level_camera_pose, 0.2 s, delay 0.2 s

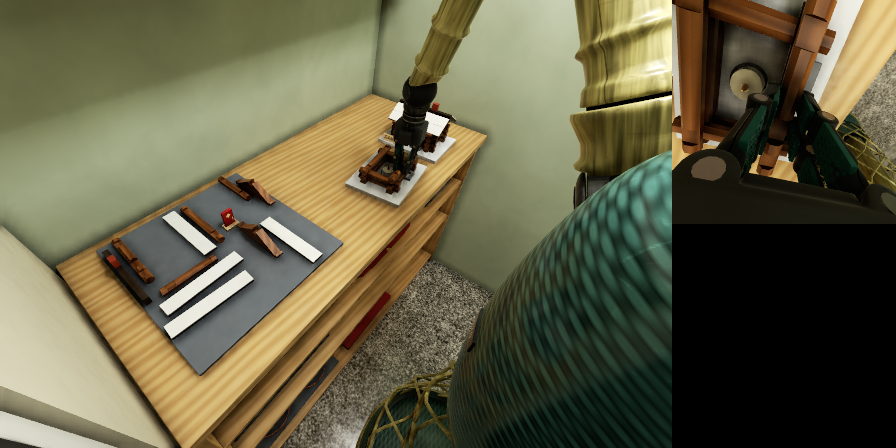R 225 560 794, 0 100 0, 84 0 -54, 19. Base. Camera 639, 2 73 69, 100 -3 0
R556640449500600500584500446019 B500500500

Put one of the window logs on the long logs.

R556643448500600500584500446011
